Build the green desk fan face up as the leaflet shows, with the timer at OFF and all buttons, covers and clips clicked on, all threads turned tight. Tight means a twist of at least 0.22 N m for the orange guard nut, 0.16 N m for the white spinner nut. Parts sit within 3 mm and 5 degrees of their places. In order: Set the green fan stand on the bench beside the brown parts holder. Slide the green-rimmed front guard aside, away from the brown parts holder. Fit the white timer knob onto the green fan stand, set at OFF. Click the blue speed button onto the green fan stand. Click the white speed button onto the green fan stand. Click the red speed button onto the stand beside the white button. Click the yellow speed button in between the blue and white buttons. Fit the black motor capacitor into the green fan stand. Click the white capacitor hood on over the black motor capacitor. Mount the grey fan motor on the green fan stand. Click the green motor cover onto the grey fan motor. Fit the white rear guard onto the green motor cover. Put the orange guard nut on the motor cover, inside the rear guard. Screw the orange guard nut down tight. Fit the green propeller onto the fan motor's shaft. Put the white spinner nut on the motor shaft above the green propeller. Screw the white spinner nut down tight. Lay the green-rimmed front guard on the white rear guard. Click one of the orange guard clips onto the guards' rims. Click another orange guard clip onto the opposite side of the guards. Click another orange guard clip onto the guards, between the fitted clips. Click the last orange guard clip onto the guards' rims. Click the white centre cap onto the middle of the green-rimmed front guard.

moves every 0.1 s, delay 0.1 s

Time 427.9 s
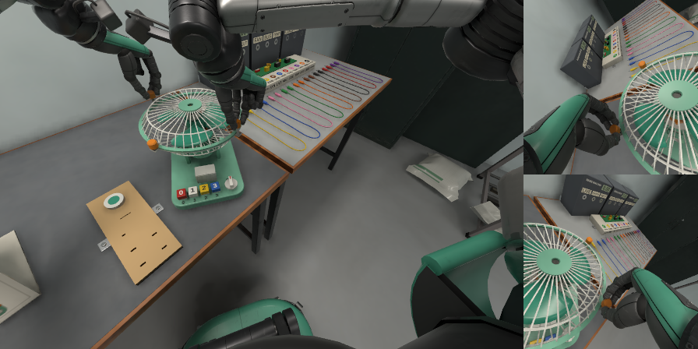C550 R488562337500600500535500594010t515534625i524560625m506559626r490542559l478540554e565507310 L432561364500600500465500406010t515466624i524441626m506442625r490458558l479459553e397524263

R501509499 L500509500
R500506499 Lt502493498
hold
L501500499
Rt501507498
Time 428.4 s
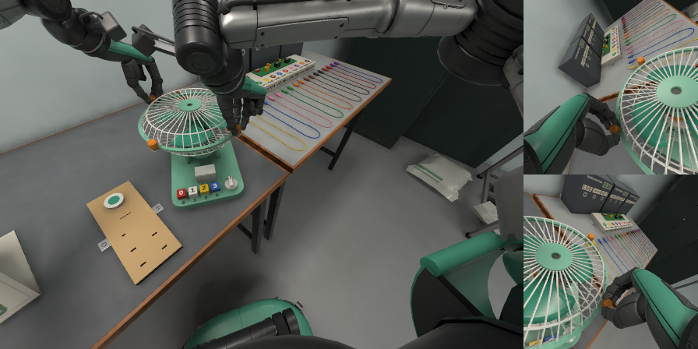C550 R489565337500600500535500594010t515534625i523560625m506559626r490542559l478540554e565508311 L432564364500600500465500406010t515466624i524441626m506441625r490458558l479459553e396526263

Rt501505498i500497499m500498499 Lt502495499i500503499m500502500
R500499500t500502500i500499500m500499500 Lt501498500i500501500m500501500
Rt500499500i500501500m500501500 L501499500t500501500i500499500m500499500
Rt500499500i500502500m500501500 Lt500501500i500498500
R500498500t500498500i500502500m500502500 L500498499t500502500i500498500m500498500
R499495499t500498500i500503500m500503500 L499495498t500502500i500497500m500497500
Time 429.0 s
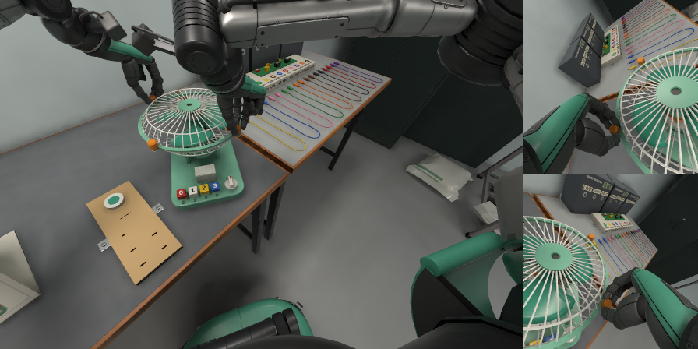C550 R489565337500600500535500594013t515533625i524561625m506560626r490542559l478540554e565508311 L432564364500600500465500406013t515468624i524440626m506440625r490458558l479459553e396526263

R499492498t500496500i500504500m500504500 L499492498t500502500
R499491498i500502500r500500501l500500501 L499491499t500501500
R500493499t500506499i500496500m500495499r500499507l501499506 L499492499t500496500i500504500m500503500r500502509l500502507
R500495499 Lt500494500i500506500m500505500
R500497500i500494500m500494500 L500497500m500505500
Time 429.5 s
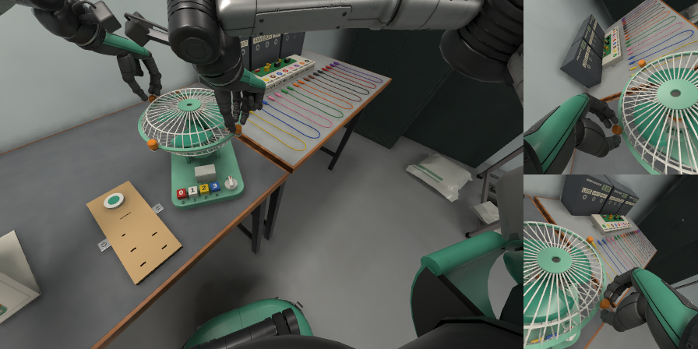C550 R488562336500600500535500594018t515530625i524564626m506563626r490541561l478540556e564507310 L432561363500600500465500406016t515469624i524438626m506438625r490459560l479460554e396525262

Rt501502500i500498500m500499500l500500501 Lt501496499i499503499m500502499r500500501
R500500500t501508498i499496498m500496498r500500499l500500499 L500499500t501490497i499506498m500505498r500500498l501500499
R500501499t500499500i500498499m500499499r500500501l500500501 L500501499t500498499i500502499m500501499r500500499l501500500
R500502499t501506498i499496499m500496499r500500499l500500499 L500502499t501493498i499504499m500504499r500500499l500500499
R500503500t501511495i499493498m500493497r500500497l500500497 L500503499t501488495i499506498m499506497r500500497l500500497
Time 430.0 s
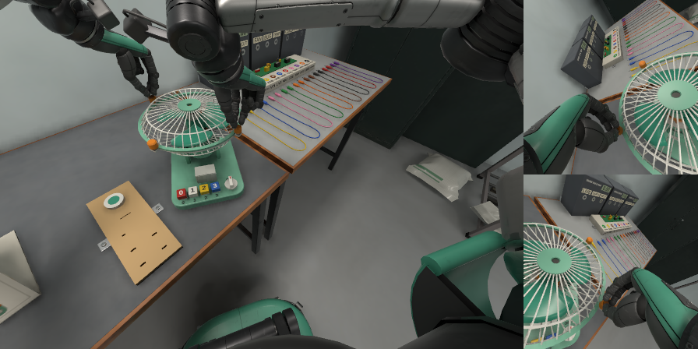C550 R488561336500600500535500594001t515540623i523557624m506556624r490541565l479539559e564507310 L432560363500600500465500406000t515459623i523447624m506445624r490460565l479461559e396525262

R500505500t502517493i498491497m499491496r500500497l501500497 L499505500t502485494i498507497m499507497l501500497
R501507500t499495502i501503501m500502501r500500502l501500501 L499507500t499507502i501496501m500496502r500500502l500500502e499500499
R502510500t500495502i501503501r500500501l500500501 L498511500t500508503r500500502l500500502e499501499
R502513501r500500499l500501499 L497514500i501495502r500500502
R502517501t500496502i501504502m501504502r500500501l500500501 L497518501i501495502r500500501l500500501
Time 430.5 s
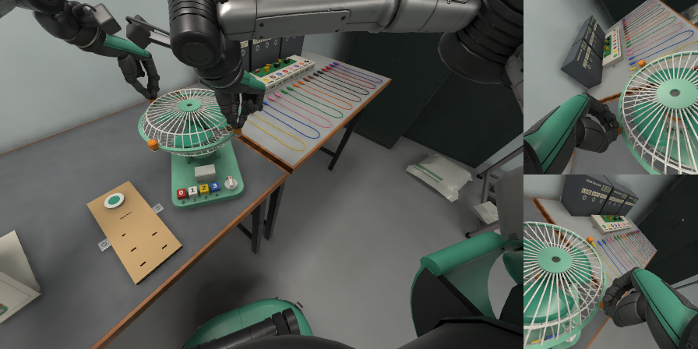C550 R488563337499600501535499594000t515540623i523553623m506553623r490540564l479539558e564508311 L431562364500600501465501406000t515462624i523447624m506446624r490460565l479461559e395525263

R503520501i501505503m501505503 L496521501i501494502m501497502
R503522501m501507503 L495523501m501496502
R503522501i501507504m500508504r500500501l500500501 L495524501i501492503m501496503
Ri501509504 L496523502m500496503
R501515501i501510504m500508504e499500500 L497516502i501492503m500495503
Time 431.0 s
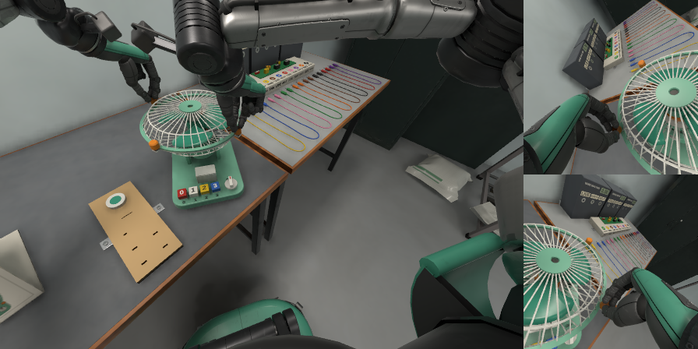C550 R488563339498600503535498594001t515537625i523552624m506554623r490540566l479539559e565509313 L431562365501600504465504407002t515463624i523446624m506445624r490460566l478461559e395526263

R500508500t500498500i501513504m500511504 L499509502t500503500i501487504m500491503
R500503501t500493500i501519503m500516503 L500504503t500507500i501482503m500486503
R500500501i501520502m500516503 L501500503i501481503m500486503e503493501
R501499502i501519501m500514502 L501499503i501482502m500488502
R500497501i500499499m500500499 Li500500499
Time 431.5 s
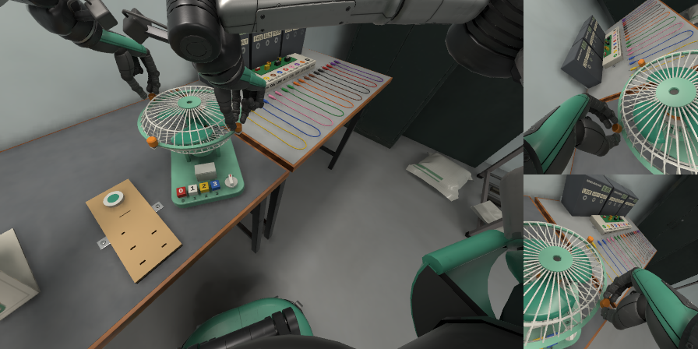C550 R488562336500600500535500594024t515531625i524571627m506570627r490540566l478539560e565506310 L432560363500600500465500406023t515469624i524429627m506433627r490460566l478461559e396524262

Ri500492499m500493498 Li500508498m500503499
Ri500491499 Lm500506498
Rm500496499 Li500505499m500506498
Lm500503499
Rm500499500
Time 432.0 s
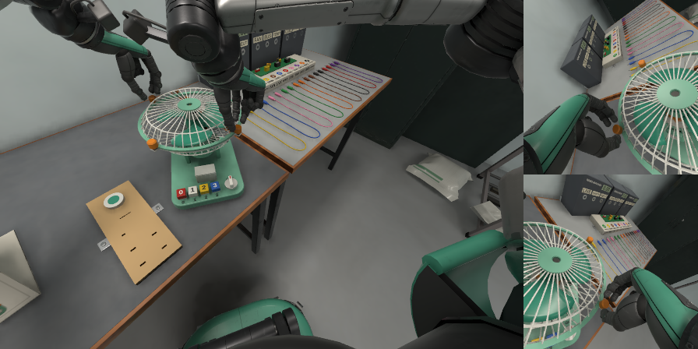C550 R488561336500600500535500594020t515530625i524564626m506565625r490540566l478539560e564506310 L432560363500600500465500406020t515470624i524435625m506435625r490460566l478461559e396524262

hold
hold
hold
L501500500
hold
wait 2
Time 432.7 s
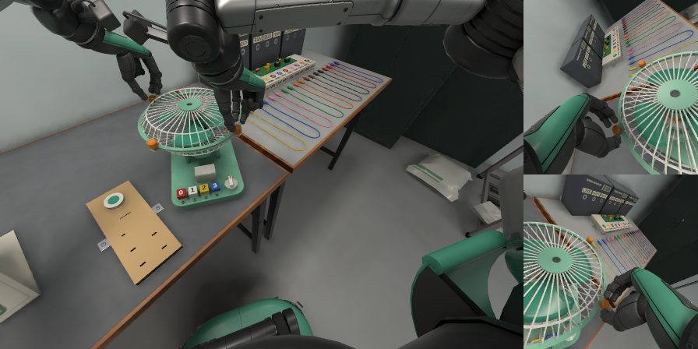C550 R488562336500600500535500594019t515530625i524564626m506564625r490540566l478539560e564506310 L432561363500600500465500406019t515470624i524436625m506436625r490460566l478461559e396524262

R502505501i500499500m500499500 L499505501t500498500m500501500
R503509501t500504500i500496500m500497500 L499510502t500493498i499503499m500503499r500500499l501500499
R502510501t500506500i500494500m500495500 L500510502t500496500i500504500m500504500r500500501l501500500
R501506501t500506500i500494500m500495500 L500506501t500497500m500504500r500500501
R500504500t500501500i500499500m500495500 L500504500t500503501i500503501m500504501
Rt500505498i499496499m500498499 L500504500i500504500m500502500
